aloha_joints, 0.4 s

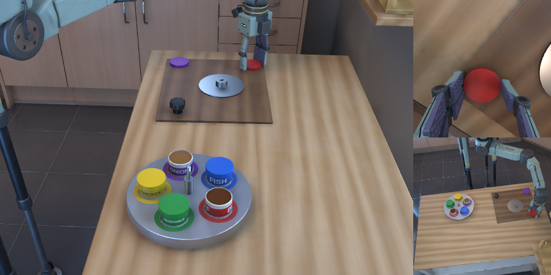R joints -52 92 87 69 -91 -93 42, 830 182 27, 0 0 -100, -87 -50 0, 55. Torso joints 619. Camera 478 -1016 659, 15 79 -59, 98 -17 1
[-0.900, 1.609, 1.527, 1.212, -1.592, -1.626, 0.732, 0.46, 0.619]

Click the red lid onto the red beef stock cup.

[-0.900, 1.619, 1.515, 1.220, -1.598, -1.641, 0.715, 0.36, 0.619]
